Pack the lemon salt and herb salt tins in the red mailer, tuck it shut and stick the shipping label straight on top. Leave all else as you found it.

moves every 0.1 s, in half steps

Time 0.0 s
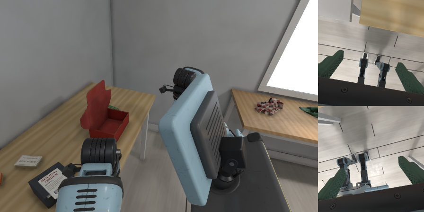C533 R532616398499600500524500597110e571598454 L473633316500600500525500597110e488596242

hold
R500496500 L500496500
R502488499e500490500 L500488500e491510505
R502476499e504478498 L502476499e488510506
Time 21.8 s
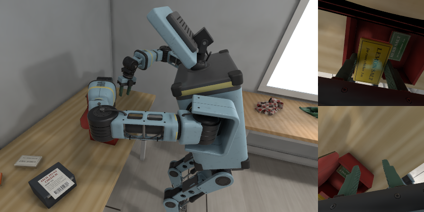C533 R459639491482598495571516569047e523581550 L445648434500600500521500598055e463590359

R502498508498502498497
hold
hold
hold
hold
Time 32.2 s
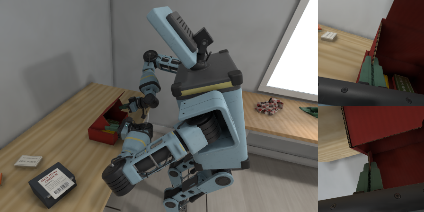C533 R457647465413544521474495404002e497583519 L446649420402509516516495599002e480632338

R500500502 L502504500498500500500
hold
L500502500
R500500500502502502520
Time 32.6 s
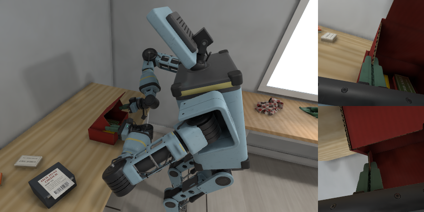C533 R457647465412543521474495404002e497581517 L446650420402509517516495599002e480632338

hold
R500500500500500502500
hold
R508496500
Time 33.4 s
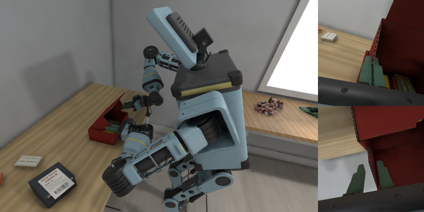C533 R463643465413546517481499402026e498577521 L446650420402509516516496599002e480632338

R517480531508478482500
R507482535508478482505
R501484535508478482500e562468573
R498482531508478482506e567484574
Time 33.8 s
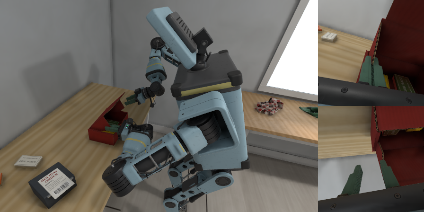C533 R466639472418556506498508400038e509566534 L446650420402509516516496599002e480632338

R496478529508478482500e571486567
R493474526508476480507e569482555
R488472523508476480500e565480548
R483464518508474482506e556474533
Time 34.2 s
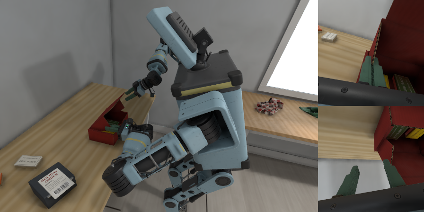C533 R464633478426567496517513402051e524562546 L446650420402509516516496599002e480632338

R483466516510474479500e543478522
R481458514510474480505e536476515
R482464514510474480500e527484511
R484466512508476482506e518490506
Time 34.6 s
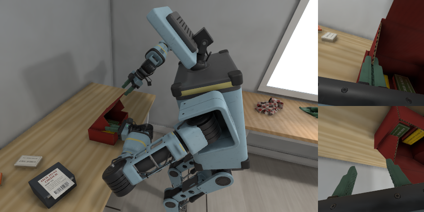C533 R460625481438577488538516409062e532558550 L446650420402509516516496599002e480632338

R483466508508476482500e506494501
R484470503508476482505e494494493
R485474499508476482500
R485474495508476482505
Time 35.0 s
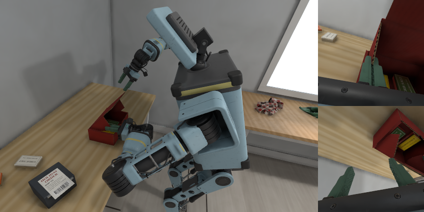C533 R457619482451586484555516418073e532556549 L446650420402509516516496599002e480632338

R485474489508476482500
R486478482510476481506
R487482478510474480500
R486482474510474479506
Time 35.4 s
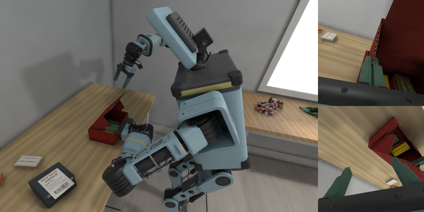C533 R454614478467593482571512431084e525553543 L446650420402509516516496599002e480632338

R487482468510472479500
R486486462510472479505
R485488458510472480500
R485492456510474479504
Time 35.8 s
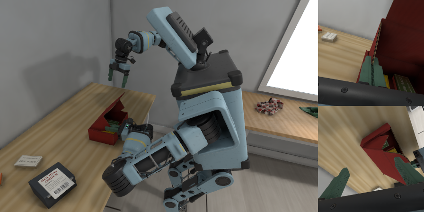C533 R451610471485598485585505448095e515552532 L446650420402509516516496599002e480632338

R484498454510476481500
R486502452509478484500e455500434
R488506451507480486500e460502435
R487512446507482486500e461508431
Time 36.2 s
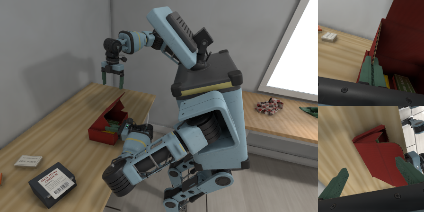C533 R448610460500599490593497464099e505552518 L446650420402509516516496599002e480632338

R484520436507480484500
R488524431507480486500
R497528435506484489500
R510532451504488491500
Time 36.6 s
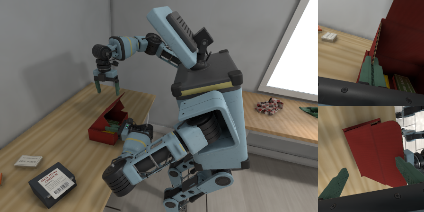C533 R446615446512599496596488477099e496557501 L446650420402509516516496599002e480632338

R527538472
R534546489
R530554496
R520562498
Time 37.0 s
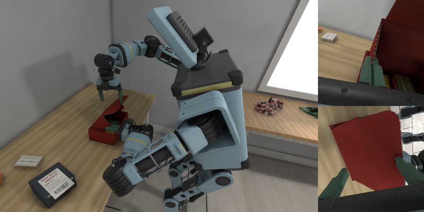C533 R452624442514599497597486479099e495560501 L446650420402508516516496599002e481632338

R504566501e492522502
R491562504503500504496
R481554506504498509500
R479544506503500514477
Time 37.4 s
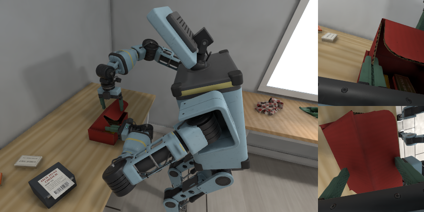C533 R451637442512599498597488479096e493565501 L446650420402509516516496599002e480632338

R483532506503500514500
R488518502502500510500
R494512501
hold
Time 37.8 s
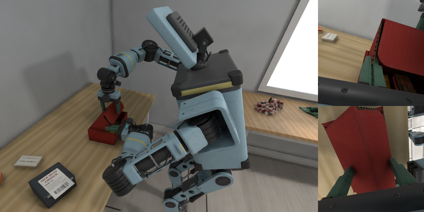C533 R449641443506600499598494479076e493566501 L446650420402509515515496599002e480632338

hold
R500506502500500498494 L502500502502502500520
R500506502499500496500 L506500499
L521496494498502500500
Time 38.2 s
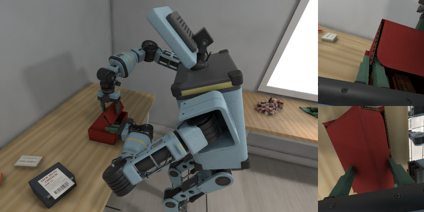C533 R449641443507600499598493480070e493566501 L447650420402509516516496599016e480632338

R502506500 L543492489494502501500
R502508500500502500500 L563490481492504502500e527530482
R502508500500502502494 L572488473488506502500e546546468
R502510500501500504500 L551490459483506506500e550534447
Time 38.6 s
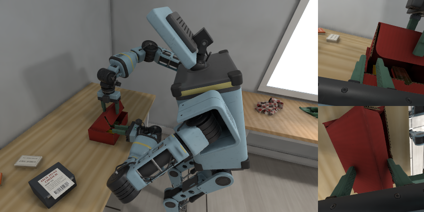C533 R449642443505600499598494479066e493566501 L459648416402509519519502598022e486638333

R502510500501500506493 L522492448475508509500e537500431
R500512500502500508500 L502496440471512510503e518466421
R500514500502500508497 L491500437469514509500e511446416
R500516500502500510500 L484500436469512509500e513440416
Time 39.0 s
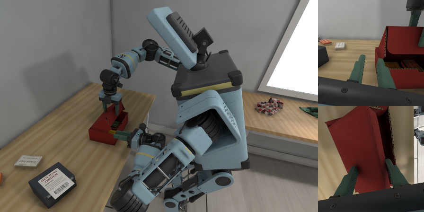C533 R449643443499600500598501479057e494565502 L461647404403508525526523594025e491633317

R502516500502500510497 L482500436469512509500e520436418
R502518502502502512500 L482502436469512509500e528434420
R504520501504502511500 L484502436469512509503e535432425
R506522501504500511500 L484502434469512509500
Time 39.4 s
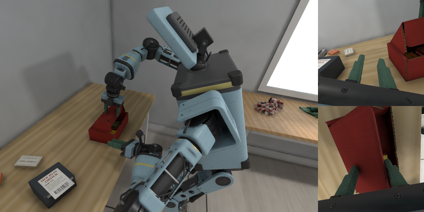C533 R450645443490600502597510479055e494563502 L458647392405508531531543585028e497618300

R506522499502500512505 L482502434469514509500
R508522498502500508500 L480504435469514509500
R508520498501500506508 L480504435469512509503
R508520500501500506500 L480506435469512507500
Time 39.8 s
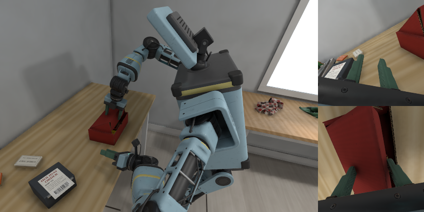C533 R452649442481598504596519479065e495561501 L454648376409510539536566567031e509605287

R506518501501500506497 L478506433469512509500
R504514501 L476506434469512509500
L474508436471512508500
L474510434469512509500
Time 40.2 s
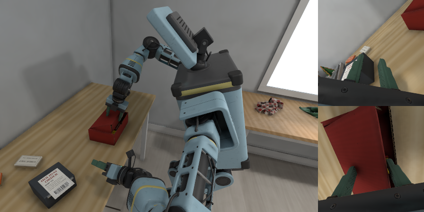C533 R452650442477597505595523480063e495561501 L450649363411514544537579549031e521594280

L471510432469512509503
L471510432469512507500
L472510434469512507500
L472510434471512508500
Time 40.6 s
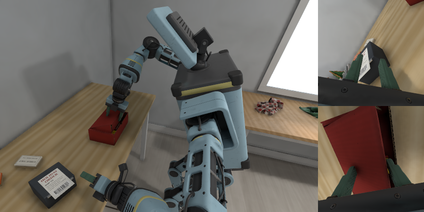C533 R452650442477597505595523480063e495561501 L444651347415521549535591522034e529589277

L471510432469512509500
L471512439467512509500
L470512447467514509500
L474512473469514509500
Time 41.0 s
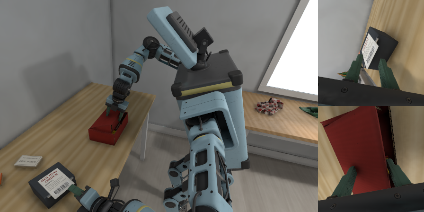C533 R452650442477597505595523480063e495561501 L438654334419527552530595497034e531587277

L478510494473510508500
L487506505484506503500
L494502501494502501500
hold
